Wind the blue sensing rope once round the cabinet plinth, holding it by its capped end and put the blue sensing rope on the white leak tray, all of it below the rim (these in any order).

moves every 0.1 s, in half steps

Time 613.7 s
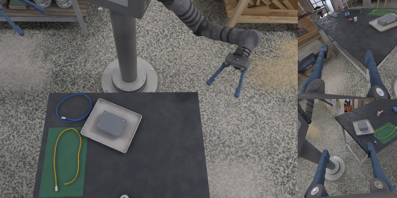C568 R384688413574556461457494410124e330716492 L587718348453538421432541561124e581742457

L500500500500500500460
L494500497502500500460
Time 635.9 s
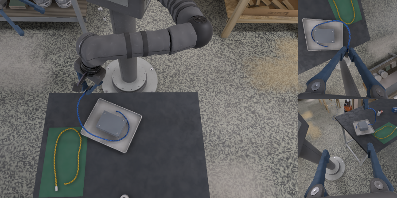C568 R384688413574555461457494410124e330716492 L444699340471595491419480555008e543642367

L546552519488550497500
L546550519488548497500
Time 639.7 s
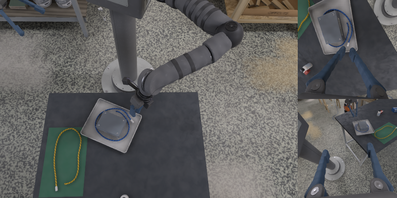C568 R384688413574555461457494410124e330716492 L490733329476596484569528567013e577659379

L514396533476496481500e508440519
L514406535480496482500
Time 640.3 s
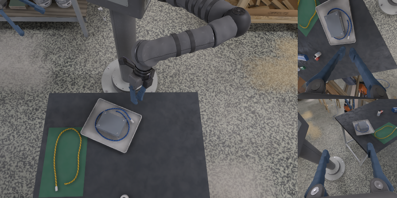C568 R384688413574556461457494410124e330716492 L492715335486595472570529565013e580648383

hold
L500500500
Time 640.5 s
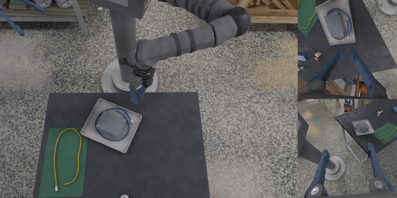C568 R384688413574556461457494410124e330716492 L493714336487595472570529565013e580648383

hold
hold
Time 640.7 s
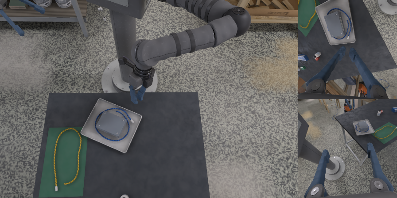C568 R384688413574556461457494410124e330716492 L492714336487595472570529565013e579648383

hold
hold
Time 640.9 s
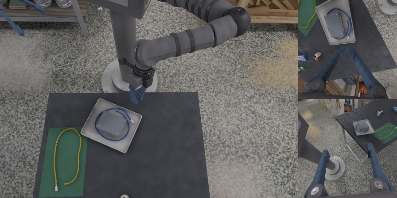C568 R384688413574556461457494410124e330716492 L492714336487595472570529565013e579648383

hold
hold
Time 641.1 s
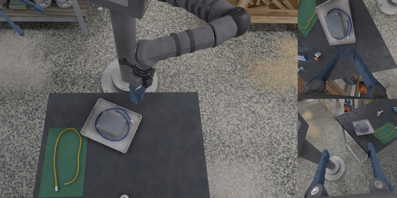C568 R384688413574556461457494410124e330716492 L492714336487595472570529565013e579648383

done
